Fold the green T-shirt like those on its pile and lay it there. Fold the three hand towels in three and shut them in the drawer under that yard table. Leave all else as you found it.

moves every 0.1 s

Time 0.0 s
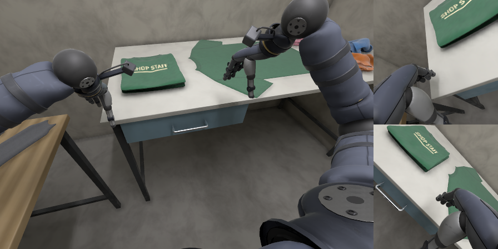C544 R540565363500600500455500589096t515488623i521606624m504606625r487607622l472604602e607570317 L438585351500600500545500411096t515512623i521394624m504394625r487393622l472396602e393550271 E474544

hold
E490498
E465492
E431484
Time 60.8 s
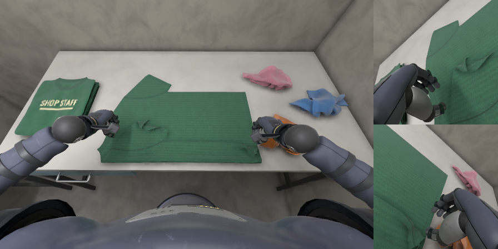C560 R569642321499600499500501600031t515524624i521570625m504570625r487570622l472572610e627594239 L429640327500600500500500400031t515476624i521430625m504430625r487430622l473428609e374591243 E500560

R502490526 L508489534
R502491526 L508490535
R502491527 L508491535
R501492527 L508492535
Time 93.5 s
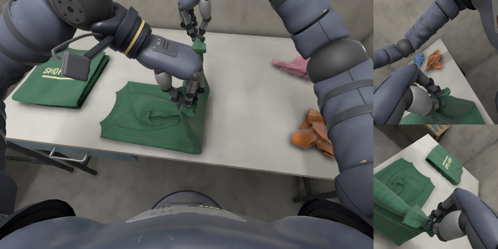C560 R508568363509600499401509510000t516534624i521549625m502550626r487547622l472549610e578557319 L501568305517598498402517510002t515467625i522451625m506449626r487453622l472451610e398558306 E500560

R519499499500504500500 L511500500500504500500 B500500521
R520499498500504500500 L511500500500504500500 B500500521
R521500498500504500500 L512499499500504500500 B500500522
R521501498499504500500 L513499499500504500500 B500500523
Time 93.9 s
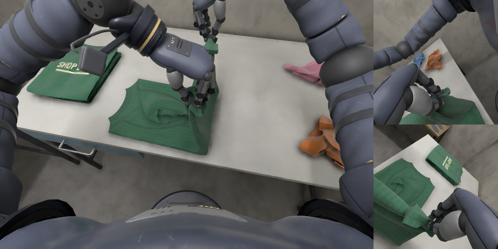C560 R517568363509600499402509517000t516534624i521549625m502550626r487547622l472549610e585559316 L507568305517599497403517516002t515467625i522451625m506449626r487453622l472451610e404558310 E500560

R521500497499504500500 L513500499501504500500t504463484 B500500523
R522499497500505500500 L513500499500505499500 B500500523
R523500496500505500500 L513500498500505499500 B500500524
R523500496500505500500 L513500498500504500500 B500500524
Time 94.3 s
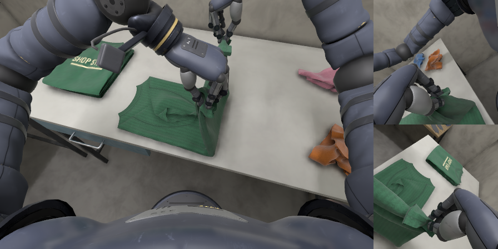C560 R526568361509600498403509524000t516534624i521549625m502550626r487547622l472549610e593560313 L512568304517598496404518523002t515467625i522451625m506449626r487453622l472451610e410558313 E500560

R523500496500505500500 L513500498500504500500e513496506 B500500524
R523500495500505500500 L514500497500505500500 B500500524
R523500494500504500500 L514500497500505500500 B500500524
R523500494500504499500 L514500497500505500500 B500500524
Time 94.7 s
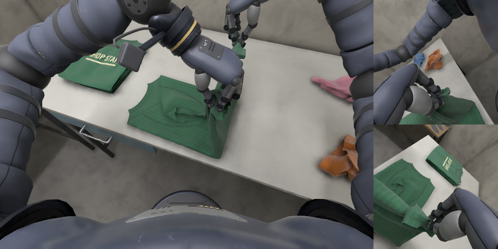C560 R537569359508600497405509531000t516534624i521549625m502550626r487547622l472549610e601562308 L519569303517598495406517530002t515467625i522451625m506449626r487453622l472451610e417558316 E500560

R523499494500505499500 L513500497500505500500 B500500524
R522500493500505500500 L513500497500505500500 B500500523
R522500493500505500500 L513499497500505500500 B500500522
R522500493500505500500 L513499496500504500500 B500500522
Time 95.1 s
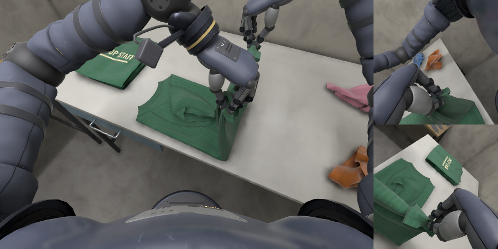C560 R547569356508600497408509538000t516534624i521549625m502550626r487547622l472549610e609563302 L524569301516599493409517537002t515467625i522451625m506449626r487453622l472451610e424558319 E500560

R522500492499504500500 L513500496500504499500 B500500522
R520500492499504500500 L512500496500504499500 B500500521
R519499492500504500500e516497486 L511500496500504500500 B500500519
R519500492500504500500 L511500495500504500500 B500500518
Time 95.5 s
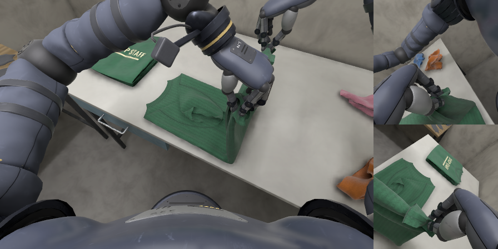C560 R556568352508600496411509544000t516534624i521549625m502550626r487547622l472549610e616562296 L530568300516598492411518543002t515467625i522451625m506449626r487453622l472451610e430557320 E500560

R519500492500504500500 L511499495500504500500 B500500518
R517499493500504500500 L510499496500504500500 B500500517
R515500493500504500500 L509500497500504500500 B500500515
R514500493500503500500 L509500496500504500500 B500500514
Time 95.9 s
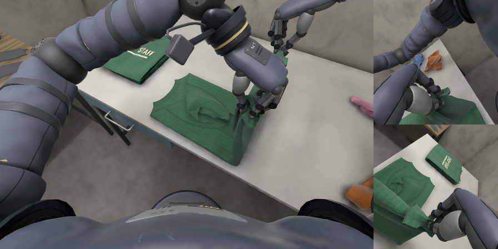C560 R563568349508600496413509549000t516534624i521549625m502550626r487547622l472549610e621562290 L534568298515598491414518548002t515467625i522451625m506449626r487453622l472451610e436557321 E500560

R514500493500503500500 L509500496500503500500 B500500513
R513500493500503500500 L508500496500503500500 B500500512
R511500493500503500500 L506500497 B500500510
R510499494 L505500497500502500500 B500500509
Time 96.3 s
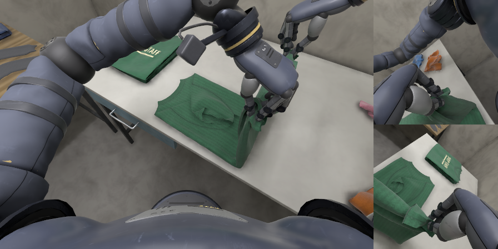C560 R569568346507600496416509553000t516534624i521549625m502550626r487547622l472549610e625562285 L538568296515598491416517552002t516467625i522451625m506449626r487453622l472451610e440557321 E500560

R509499495500502500500 L505500497500502500500e505496501 B500500507
R508500496 L505500497500502500500 B500500506
R507500497500502499500 L504499498 B500500504
R505500497 L503499499500501500500 B500500503
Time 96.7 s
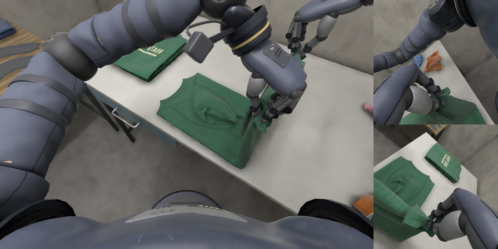C560 R572567345508600495417509555000t516534624i521549625m502550626r487547622l472549610e627561283 L540567295515598490417517554002t516467625i522451625m506449626r487453622l472451610e442555321 E500560

R503500497 L502500499
R503500498 L502500499500501500500
R503500499500501500500 L501500499
R502500499 L501500499
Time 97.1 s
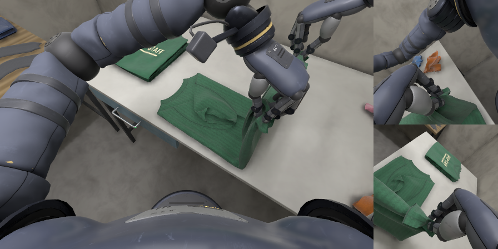C560 R573567344508600495418509556000t516534624i521549625m502550626r487547622l472549610e628561281 L540567295514598490418517555002t516467625i522451625m506449626r487453622l472451610e443555321 E500560

hold
hold
hold
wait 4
R496501503 L495501503
